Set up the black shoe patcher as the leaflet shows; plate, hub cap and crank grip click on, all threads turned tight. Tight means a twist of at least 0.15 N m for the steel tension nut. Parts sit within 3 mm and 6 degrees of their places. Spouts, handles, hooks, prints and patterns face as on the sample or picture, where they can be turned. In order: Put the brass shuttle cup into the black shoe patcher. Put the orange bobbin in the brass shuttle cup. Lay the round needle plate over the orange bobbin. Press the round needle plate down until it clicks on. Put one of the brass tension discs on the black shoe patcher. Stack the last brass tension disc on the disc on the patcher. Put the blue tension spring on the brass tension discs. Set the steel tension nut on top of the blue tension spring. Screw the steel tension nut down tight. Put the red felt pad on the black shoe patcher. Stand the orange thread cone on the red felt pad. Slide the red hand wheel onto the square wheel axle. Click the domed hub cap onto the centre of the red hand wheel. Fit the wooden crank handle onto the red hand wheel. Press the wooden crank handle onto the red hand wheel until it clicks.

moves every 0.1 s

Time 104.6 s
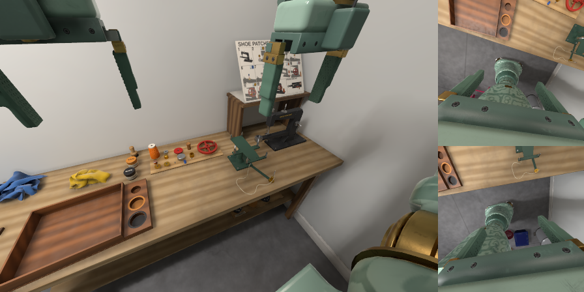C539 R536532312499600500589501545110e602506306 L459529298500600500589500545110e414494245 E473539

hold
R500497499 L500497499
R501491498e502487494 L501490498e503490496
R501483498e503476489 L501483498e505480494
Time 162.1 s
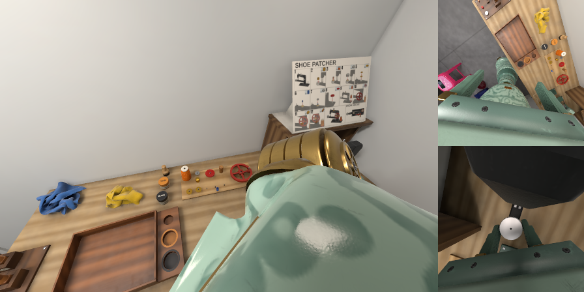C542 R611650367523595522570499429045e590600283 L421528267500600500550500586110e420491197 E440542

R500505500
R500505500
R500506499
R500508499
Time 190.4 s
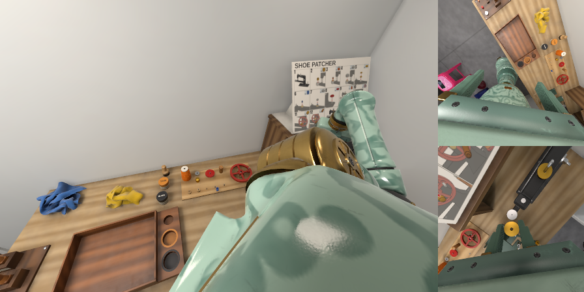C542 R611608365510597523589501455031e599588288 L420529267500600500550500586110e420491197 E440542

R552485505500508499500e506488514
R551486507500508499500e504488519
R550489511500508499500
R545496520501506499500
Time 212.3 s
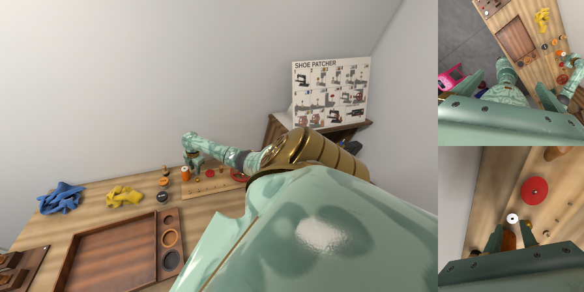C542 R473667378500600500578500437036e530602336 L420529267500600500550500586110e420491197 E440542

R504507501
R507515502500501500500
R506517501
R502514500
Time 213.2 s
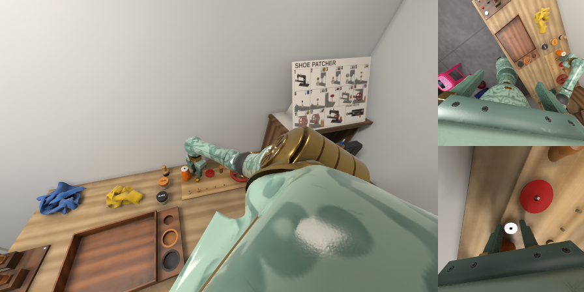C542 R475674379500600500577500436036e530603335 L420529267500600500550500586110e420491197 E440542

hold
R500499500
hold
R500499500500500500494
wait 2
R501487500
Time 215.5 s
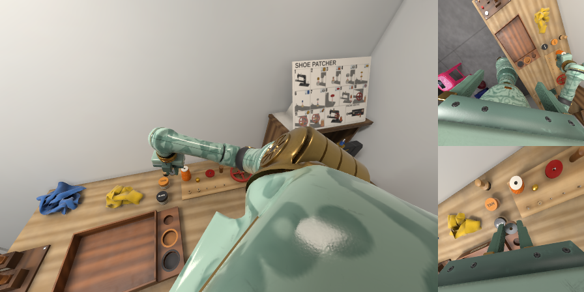C542 R454632348489598518599510507025e529600338 L421528267500600500550500586110e420491197 E440542

R483488474505483501500
R483487474505483501500e484503494
R484487474504483501500e483503493
R484488475504484501500
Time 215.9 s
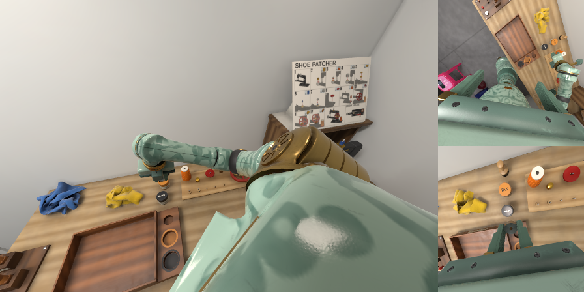C542 R446627336482596521594510533025e522601336 L421529267500600500550500586110e420491197 E440542

R486490478504486501500
R489491484503489501500
R493494489502493501500
hold
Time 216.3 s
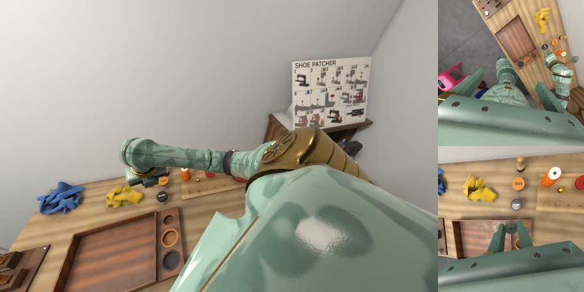C542 R441623329478595523587509549025e517601334 L421529267500600500550500586110e420491197 E440542

R500499498500499500500
hold
hold
B499500499
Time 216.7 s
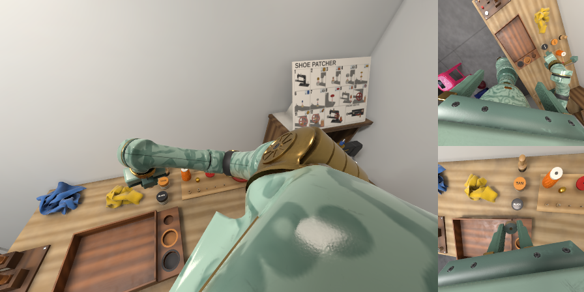C542 R441623328477595522586509550025e516601334 L421529267500600500550500586110e420491197 E440542

B495498490
B486495473
B476492456
B470490444
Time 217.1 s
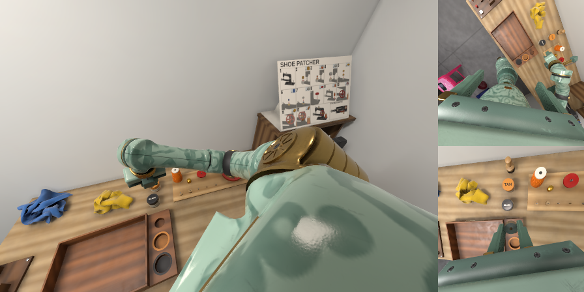C542 R441623328478595522586508550025e517601334 L421529267501600500550500586110e421491197 E440542

B469490441
B471491445
R498500499 B476492455
B485495471
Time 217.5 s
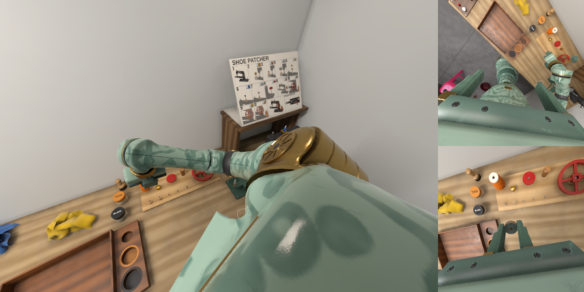C542 R441623329477595522586509550025e516601334 L420528267500600500550500586110e420491197 E440542

hold
hold
hold
hold
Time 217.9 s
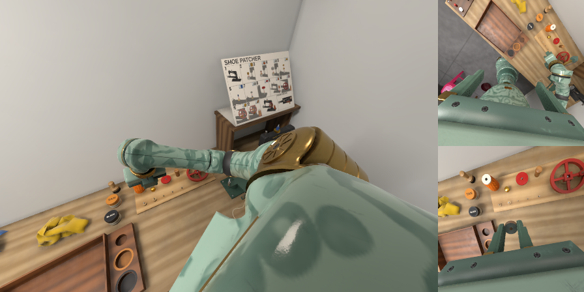C542 R441623329478595522586508550025e517601334 L421529267500600500550500586110e421491197 E440542

hold
hold
hold
hold
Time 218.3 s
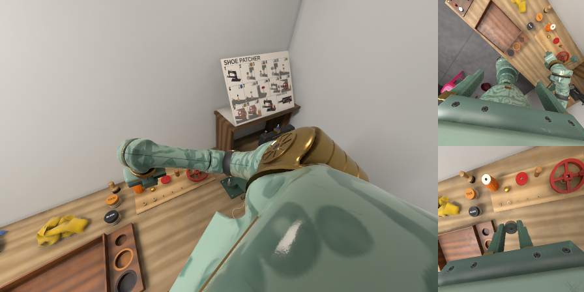C542 R441623329477595522586509550025e516601334 L421529267500600500550500586110e420491197 E440542

hold
hold
R511497504499501500500
R522496510499502499500
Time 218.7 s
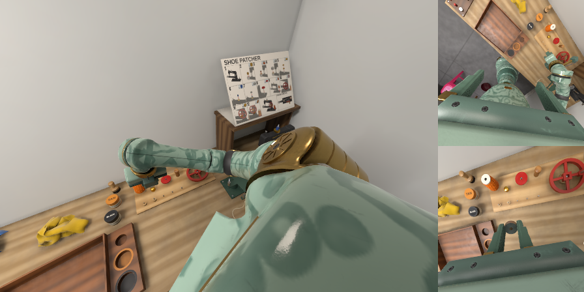C542 R443623329478595522587509549025e518601335 L421529267500600500550500586110e420491197 E440542

R533494516498503499500
R541493519497505498500e539487517
R545492521497505498500e544484516
R546492521497505498500e547481515
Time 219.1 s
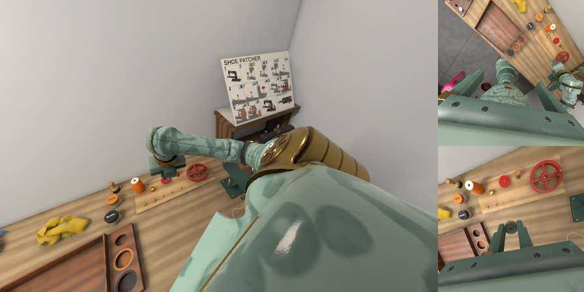C542 R459620337480596520589509544025e535595342 L420529267500600500550500586110e420491197 E440542

R547492521497505498500e549477512
R547492522497505498500e550474508
R547492522497505498500e550473503
R547491521497505498500e549473498
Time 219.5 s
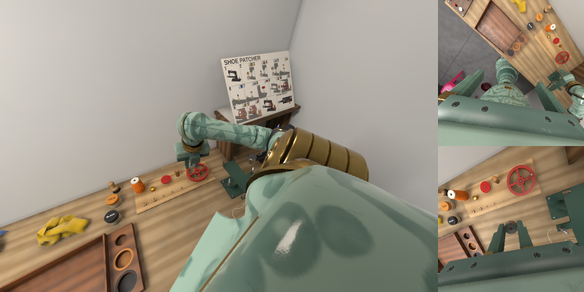C542 R480616346484597516593509536025e557585345 L421528267500600500550500586110e420491197 E440542

R547491521498505497500e545479491
R546491522498505497500e539491483
R547492522497506498500e534501477
R548492522497506498500e529504476
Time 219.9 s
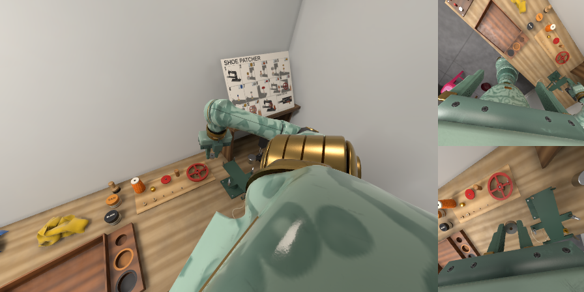C542 R500613355487598513595509529025e575581338 L420529267500600500550500586110e420491197 E440542

R548492522498506497500e525505477
R548492522498505497500e521503479
R548492522497505497500e519500481
R548492522497506497500e517497484
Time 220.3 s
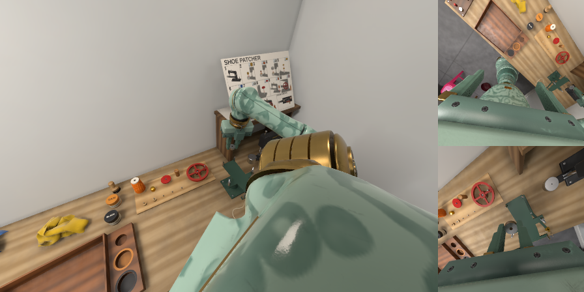C542 R520609365491599509597507522025e585583328 L421529267500600500550500586110e420491197 E440542

R548493521498506498500e516491487
R547492521498505498500e517487489
R547491521497505497500e514488492
R548492521497505497500e510491494
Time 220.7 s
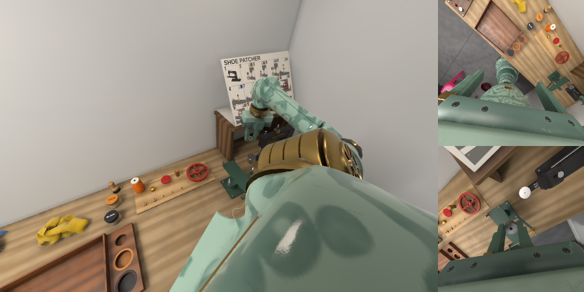C542 R540605374494600506599505514025e591578324 L420529267500600500550500586110e420491197 E440542

R548492521497505498500e509490495
R548492521498506498500e509484498
R548492521498506498500e506486501
R547492522497505498500e501490505
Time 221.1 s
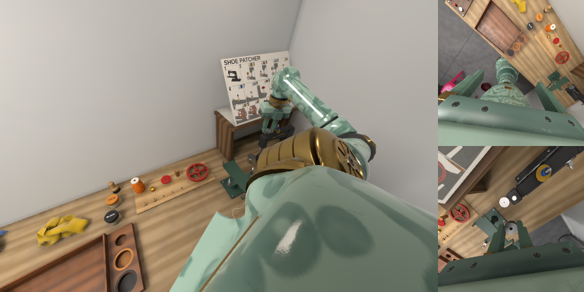C542 R561602383496600502600504506025e595573323 L420529267500600500550500586110e420491197 E440542

R545493525498505498500e496492511
R541496529498505497500e493490515
R530502535e486490523
R518506539500502499500
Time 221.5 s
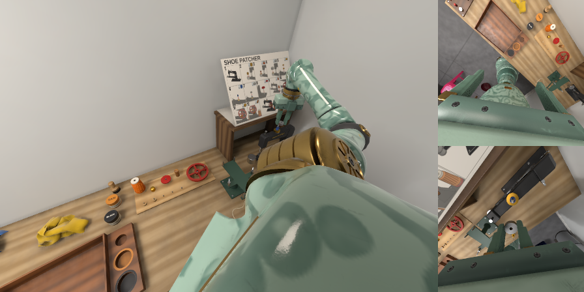C542 R577600397498600498600502500025e591568330 L420529267500600500550500586110e420491197 E440542

R509506532
R503505521
R501503510
hold
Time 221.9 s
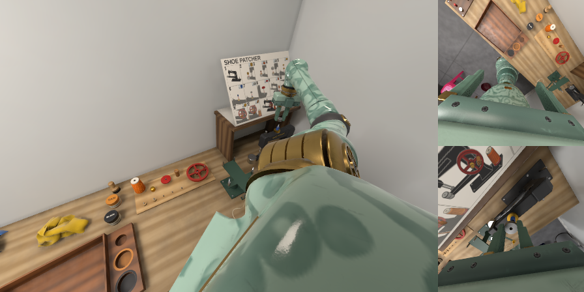C543 R579602407499600498600501499025e584567338 L420529267500600500550500586110e420491196 E440542

hold
hold
hold
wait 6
R501500499
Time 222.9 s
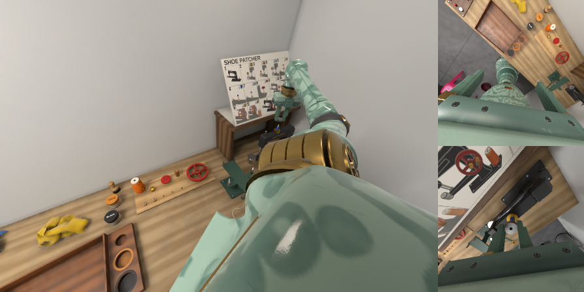C542 R579602407499600498600501499025e584567338 L420529267500600500550500586110e420491197 E440542

R501502497
R500503496
R500503496
R500503496
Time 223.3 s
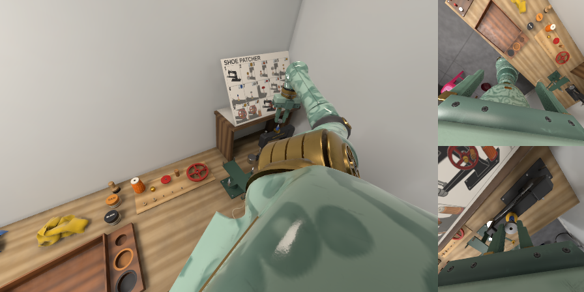C542 R579604405499600498600501499025e585568336 L420529267500600500550500586110e420491197 E440542

R500504497499500500500
R500505498
R500504499
R501503499
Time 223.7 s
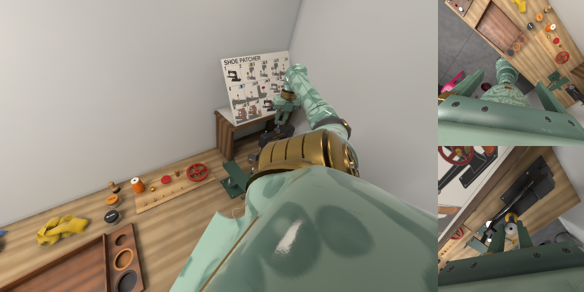C542 R579606405499600497600501499025e585569336 L420529267500600500550500586110e420491197 E440542

R501503500
R500503500
R500504499
R500504499
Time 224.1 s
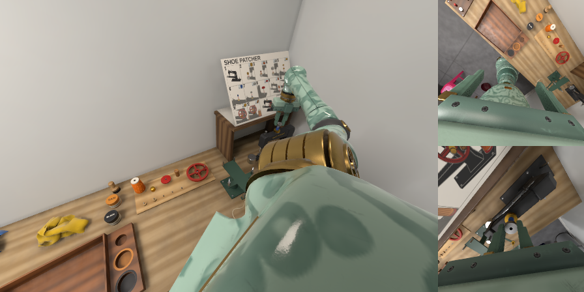C542 R579608404499600497600501499025e585570335 L420529267500600500550500586110e420491197 E440542

R500504500
R500504500
hold
hold
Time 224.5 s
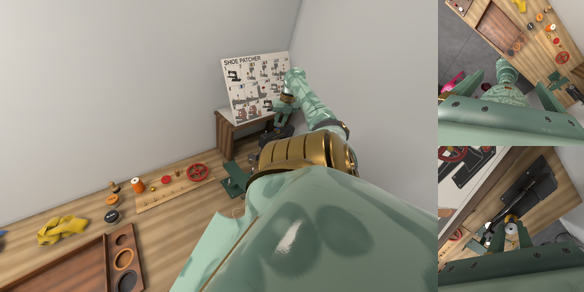C542 R579609405499600497600501499025e585571336 L420529267500600500550500586110e420491197 E440542

R501502500500523499490
R501502500499546499500
R501502500499554499500
R501502500499555499500e504495499
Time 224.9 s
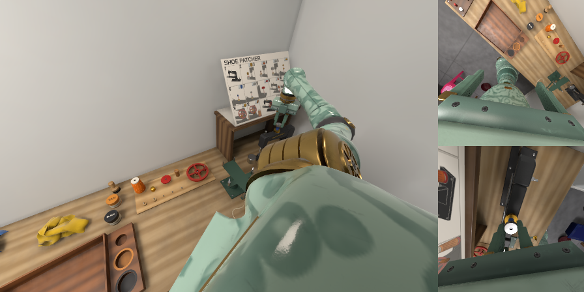C542 R579609405499600498579499439025e587568335 L420529267500600500550500586110e420491197 E440542

R501502500499556499500
R501502500498556499500
R501502500498555499500
R500502500499551498500
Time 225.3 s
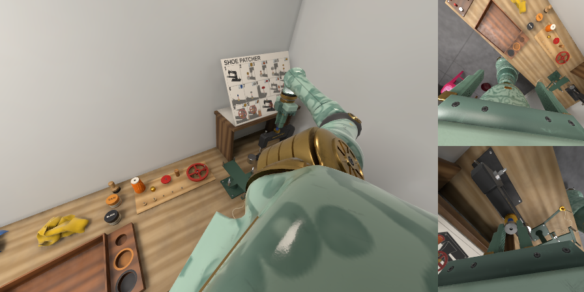C542 R579609405499600498508498400025e589565335 L421528267500600500550500586110e420491197 E440542

R500502500499532499500
R500501500499512500500
hold
hold
R500500500500500500500
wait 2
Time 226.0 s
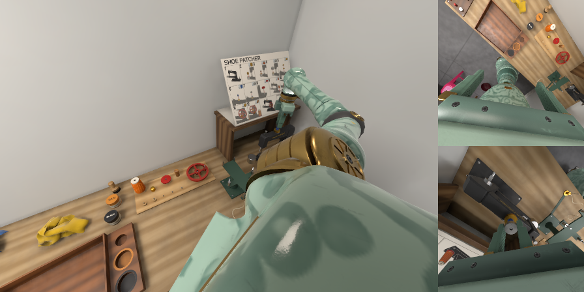C542 R579609405499600498489498401025e589563334 L421528267500600500550500586110e420491197 E440542

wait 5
R500500500500500500510
hold
hold
hold
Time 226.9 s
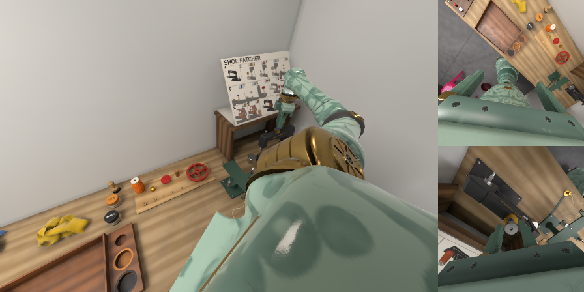C542 R579609404499600498489498401035e589563334 L421528267500600500550500586110e420491197 E440542

hold
R500500499500486500500
R500501500500463500500
R500501500501449501500
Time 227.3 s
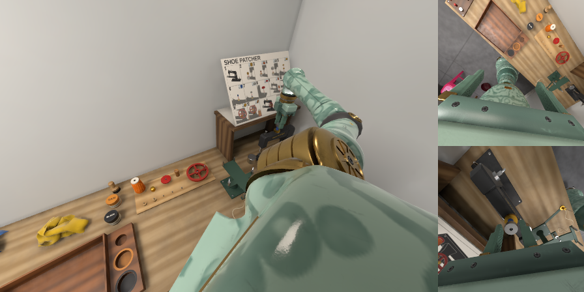C542 R579609405500600498525498403035e589564334 L421528267500600500550500586110e420491197 E440542

R500500500501446501500
R501500499501445501500
R500500499501445501500
R500500500501446501500
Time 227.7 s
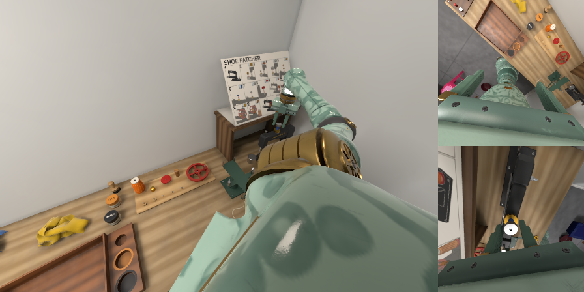C542 R579609405499600498589500454035e587568335 L421528267500600500550500586110e420491197 E440542

R500500500501446501500e493510503
R500500499501445501500
R500500499501445501500
R500500500501446501500
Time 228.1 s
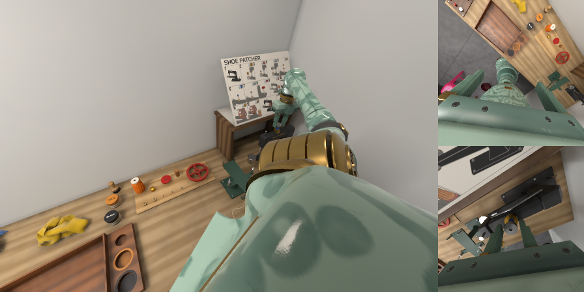C542 R579609405499600498593502535035e584572335 L421529267500600500550500586110e420491197 E440542

R500500500501446501500
R500500499501445501500
R500500499501445501500e498503500
R500499500501446501500e502497499
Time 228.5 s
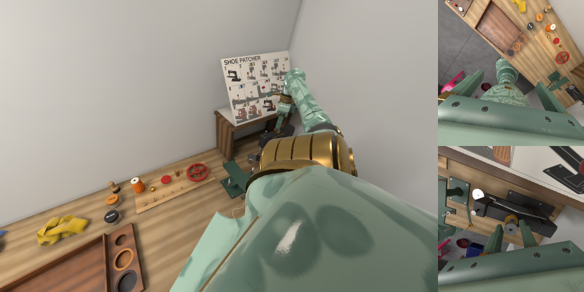C542 R579610404499600497536503593035e583574336 L421528267500600500550500586110e420491197 E440542

R500499500502446501500
R500499500502445501500e500500501
R500500500501445501500
R501499500501445501500e501498500
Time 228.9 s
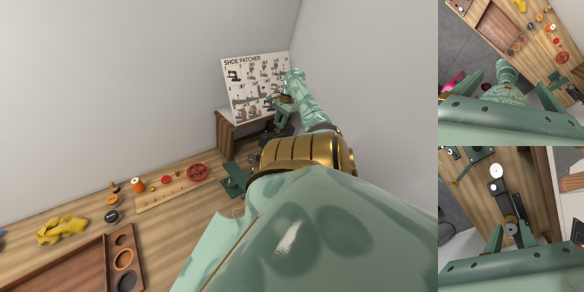C542 R579610405499600497455502589035e582574336 L421529267500600500550500586110e420491197 E440542

R500500499501446501500
R500499499501446501500e501500498
R500500500501445502500
R500499500502445502500e500500500
